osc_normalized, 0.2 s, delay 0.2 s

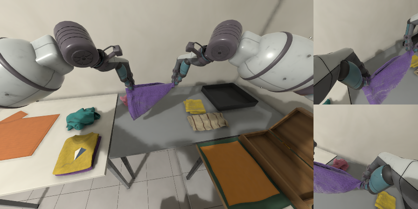R 668 -198 1147, 9 26 -96, 100 0 9, 0, tips 22 49 153, 33 65 155, 7 65 154. L 670 34 1147, 3 -27 -96, -97 21 -9, 0, tips 20 -47 154, 30 -63 155, 7 -62 154. Base. Head -10 42. Camera 213 -15 1415, 73 -13 -67, -17 -98 0

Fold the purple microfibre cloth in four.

[0.004, -0.006, 0.000, 0.002, -0.001, -0.013, 1.00, 0.000, 0.000, 0.000, 0.000, 0.000, 0.000, 0.000, 0.000, 0.000, 0.000, 0.000, 0.000, 0.000, 0.000, 0.000, 0.99, 0.000, 0.000, 0.000, 0.000, 0.000, 0.000, 0.000, 0.000, 0.000, 0.000, 0.000, 0.000, 0.000, 0.000]
